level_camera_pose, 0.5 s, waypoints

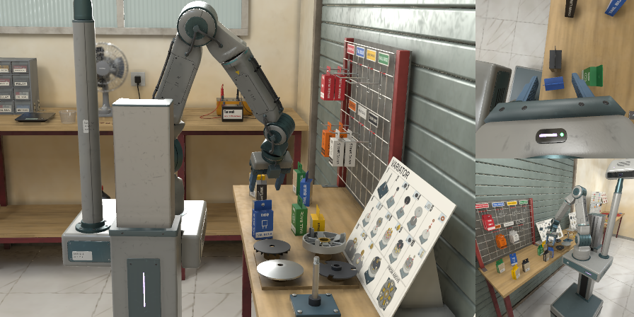R 86 518 1741, -13 86 49, 97 1 25, 68. Base. Camera 674, 0 24 97, 100 -1 0
R521629685487586549597501525068 B500500500

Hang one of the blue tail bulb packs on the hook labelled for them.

R520632684484586548595501531068
